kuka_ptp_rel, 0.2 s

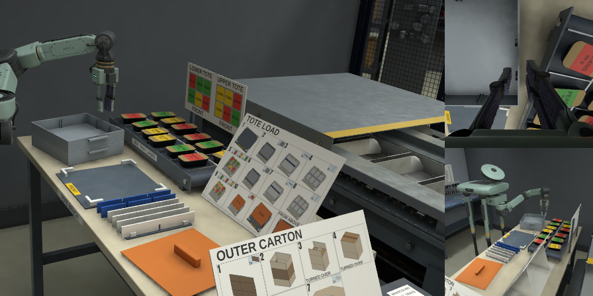R joints -76 109 69 102 -114 -105 43, 648 159 972, 0 0 -100, 97 24 0, 24. Torso joints 563. Base. Camera -78 -1677 1549, 54 77 -34, 84 -54 9

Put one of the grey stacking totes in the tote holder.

PTP_REL {A1 -0.19, A2 -1.32, A3 0.84, A4 1.41, A5 1.20, A6 0.88, A7 -0.49}
